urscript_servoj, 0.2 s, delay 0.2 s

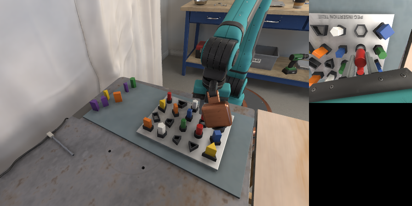R joints -2 -4 118 0 66 -18, 584 14 827, -1 -1 -100, -35 94 0, 27. Camera 1021 135 1244, -57 -49 -65, -61 79 -6
servoj([-0.0281, -0.0709, 2.0645, -0.0061, 1.1504, -0.3227])
rq_move(193)

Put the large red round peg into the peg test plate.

servoj([-0.0292, -0.0658, 2.0775, -0.0033, 1.1307, -0.3223])
rq_move(254)
